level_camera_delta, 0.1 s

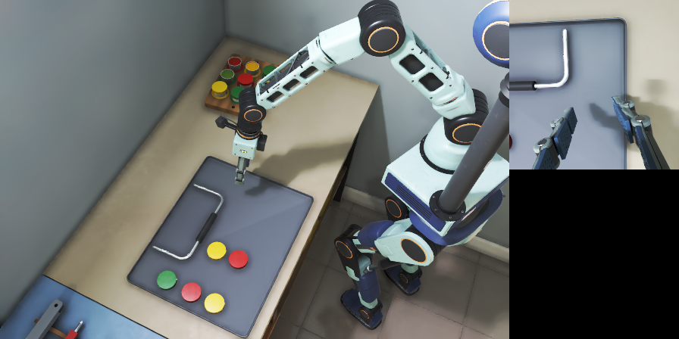R -34 1192 822, -10 99 -1, 21 3 98, 58. Base. Camera 2072, 0 82 57, 100 0 0

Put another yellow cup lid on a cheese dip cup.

R490500447500485502500
